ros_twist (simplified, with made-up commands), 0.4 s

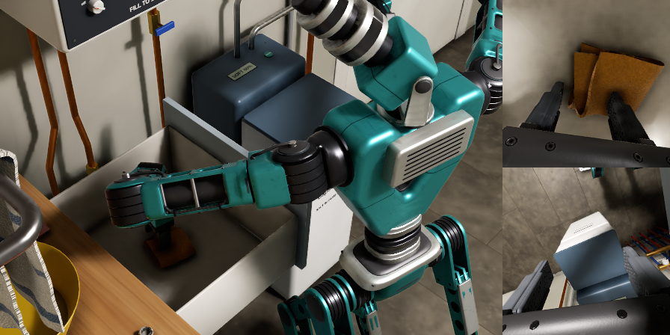R 380 -195 1018, 0 0 -100, 0 100 0, 94. L 411 355 662, 2 0 -100, -100 -1 -2, 59. Camera -669 788 2041, 59 -38 -71, -54 -84 0

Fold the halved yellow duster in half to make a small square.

right_twist: {linear: {x: 0.000, y: 0.000, z: 0.000}, angular: {x: 0.00, y: 0.00, z: 0.00}}
right_gripper: {position: 0.094}
left_twist: {linear: {x: -0.002, y: 0.001, z: -0.002}, angular: {x: 0.01, y: 0.08, z: 0.00}}
left_gripper: {position: 0.056}
